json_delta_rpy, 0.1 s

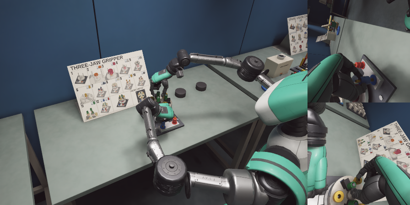R 658 17 178, 0 1 -100, 79 61 0, 14, tips 15 27 125, 15 67 126, 6 44 74, -10 41 66, -21 39 59. L 586 59 75, 38 -30 -88, 60 80 -1, 6, tips 17 -31 124, 16 -59 125, 6 -45 63, -11 -43 55, -22 -42 50. Base. Camera 107 734 840, 49 -61 -62, -77 -64 2

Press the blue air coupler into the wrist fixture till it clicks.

{"left": {"position": {"x": -0.2, "y": -0.2, "z": -1.5}, "grip": 0.00, "thumb": {"thumb_x": -1.3, "thumb_y": 0.1, "thumb_z": 0.2}}}
